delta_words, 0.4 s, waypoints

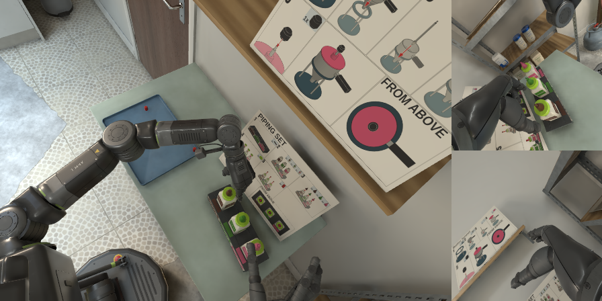R 171 514 43, 21 -11 97, 94 -26 -23, 96, tips 15 -12 123, 21 106 124, 4 106 125, -13 107 122, -28 104 102. L 131 844 287, -1 100 -1, -50 0 86, 58, tips 15 3 124, 15 -96 127, 6 -44 74, -10 -41 66, -21 -39 60. Base. Camera 1067, 11 89 44, 99 -13 0

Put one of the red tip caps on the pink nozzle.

R right 0 L left 14 up 6 away 22 tipnear 2 ccw 16 tipleft 3 close 27t500478500i500516498m500500500r500500500l500500500 B500500500
